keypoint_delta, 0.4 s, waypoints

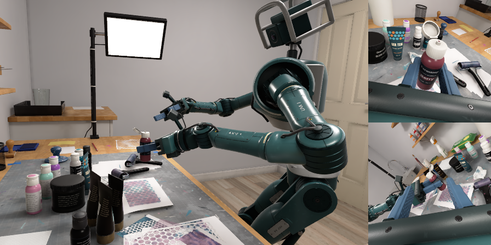R -74 117 929, -40 9 -91, -76 52 38, 61. L -120 206 755, -90 29 33, 34 1 94, 33. Camera 344, 1 16 99, 100 -4 0

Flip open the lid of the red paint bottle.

R500500500500500500500500500 L457519489467498357510499417
